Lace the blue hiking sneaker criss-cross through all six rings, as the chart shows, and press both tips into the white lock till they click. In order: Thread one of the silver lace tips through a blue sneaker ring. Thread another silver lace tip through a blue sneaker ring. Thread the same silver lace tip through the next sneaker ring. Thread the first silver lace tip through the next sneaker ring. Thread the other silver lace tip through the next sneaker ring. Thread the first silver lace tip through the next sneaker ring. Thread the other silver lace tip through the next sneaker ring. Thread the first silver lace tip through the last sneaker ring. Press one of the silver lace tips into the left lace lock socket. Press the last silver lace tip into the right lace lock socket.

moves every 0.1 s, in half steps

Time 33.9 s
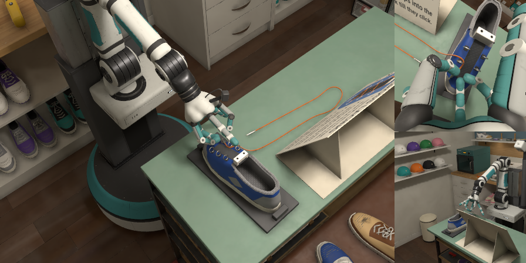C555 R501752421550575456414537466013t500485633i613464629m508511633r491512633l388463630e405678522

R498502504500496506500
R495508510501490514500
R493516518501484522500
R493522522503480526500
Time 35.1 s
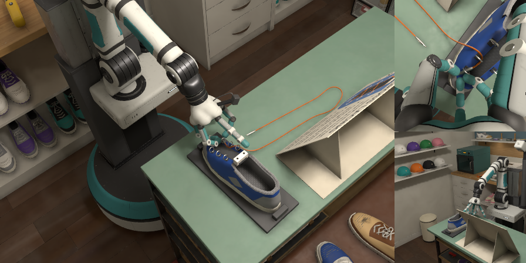C555 R501761426538586466415518451012t500485633i613464629m508510632r492511632l388463630e409677517

Rt500505500m498497501r503496500
Rt500505500m497497501
Rt500505500m497496500r503496500
Rt500505500m496496500r503496500
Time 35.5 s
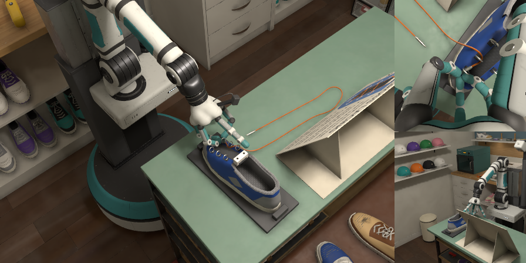C555 R501761426538586466415518451004t500490633i613464629m507508634r494508633l388463630e409677517

Rt500500499m499500499r504496501
Rt500502498m498498498r502500499
Rt500504496i498500502m497497496r502499497l502501502
Ri495502505m496496496r502499497l505502505
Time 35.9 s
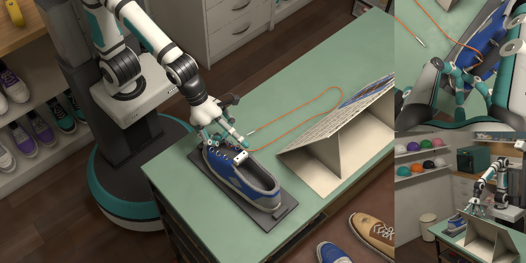C555 R501761426538586466415518451002t500491633i613464629m507508634r494506633l388463630e409677517

Ri493502506l506502505
Ri493502506l506502505
Ri494502505l506502505
Ri495502504l506502505
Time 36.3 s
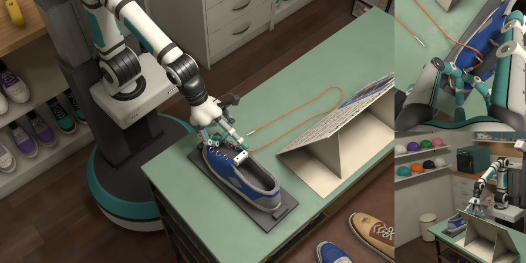C555 R501761426538586466415518451002t500491633i606465635m507507633r494506632l394466635e409677517

Ri497501502
R498500502498502504500l502501501
R498500506496506506500i499500501r503499498
R497502512494506508500i497501502
